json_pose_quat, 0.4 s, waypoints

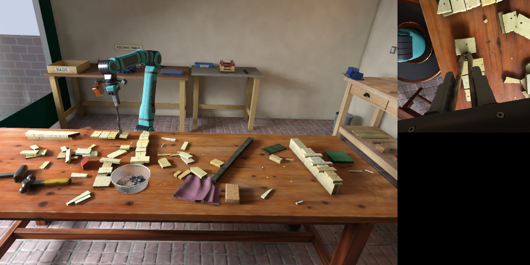R 394 -84 1011, 0 15 -99, 100 0 0, 27. Base. Camera 1882 379 1543, -90 3 -44, 2 100 4
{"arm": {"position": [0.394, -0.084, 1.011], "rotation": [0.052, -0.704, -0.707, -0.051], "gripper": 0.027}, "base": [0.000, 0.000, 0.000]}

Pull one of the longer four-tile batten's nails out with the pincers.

{"arm": {"position": [0.394, -0.098, 1.041], "rotation": [0.049, -0.704, -0.707, -0.044], "gripper": 0.000}}
